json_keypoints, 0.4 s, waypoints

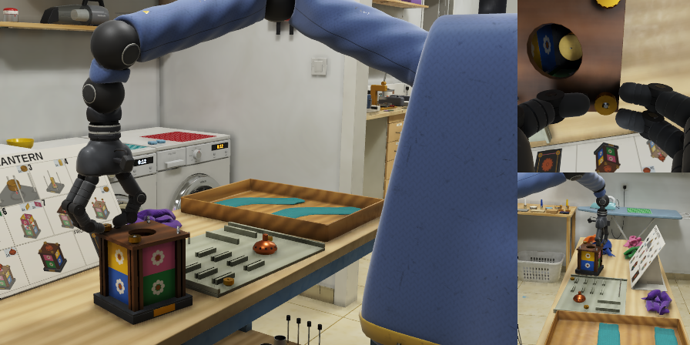R 707 175 157, 1 0 -100, 21 98 0, 27, tips 0 -26 158, 15 24 160, -15 24 160. Camera -242 975 506, 58 -79 -19, -80 -59 2
{"arm": {"points": [706.3, 174.8, 276.6, 702.2, 151.5, 156.6, 711.8, 197.5, 156.5], "thumb": [0.0, -25.5, 158.3], "index": [15.2, 24.3, 160.0], "middle": [-15.2, 23.8, 160.1]}}

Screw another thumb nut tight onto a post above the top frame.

{"arm": {"points": [706.9, 173.8, 298.0, 702.8, 150.7, 178.0, 712.0, 196.6, 178.0], "thumb": [0.0, -26.2, 158.3], "index": [15.2, 23.9, 160.0], "middle": [-15.2, 23.6, 160.2]}}
